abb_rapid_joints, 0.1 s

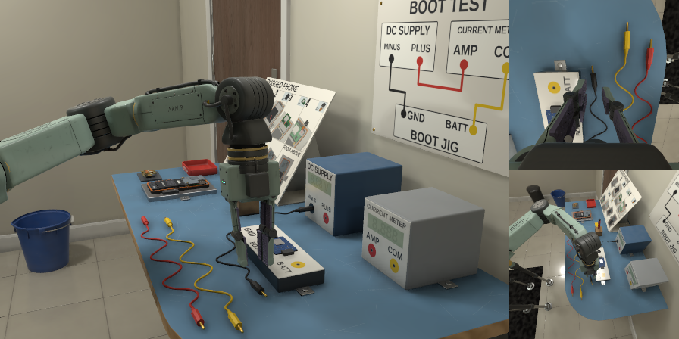R joints -52 95 76 111 -104 -94 30, 677 -66 62, 0 -14 -99, -100 3 0, 26. Torso joints 574. Base. Camera 416 -742 408, 35 90 -27, 93 -37 -1
MoveAbsJ [-51.6,95.1,76.5,110.9,-103.8,-93.9,30.4], vmax, fine, tool0;
g_MoveTo 25.9;
Set_torso [573.7];
Set_base [0.0,0.0,0.0];

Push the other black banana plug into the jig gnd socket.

MoveAbsJ [-51.6,95.0,76.7,111.1,-103.5,-93.6,29.2], vmax, fine, tool0;
